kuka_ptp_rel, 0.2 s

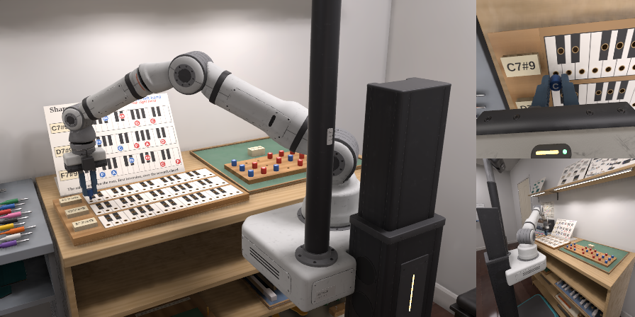R joints -44 57 60 0 64 42, 561 489 59, -1 -1 -100, 3 -100 1, 17. Torso joints 495. Base. Camera -757 701 586, 83 -45 -33, -48 -88 -2

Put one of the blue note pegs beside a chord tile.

PTP_REL {A1 0.04, A2 0.12, A3 0.15, A4 0.00, A5 -0.28, A6 -0.04}
GRIP(0.0)
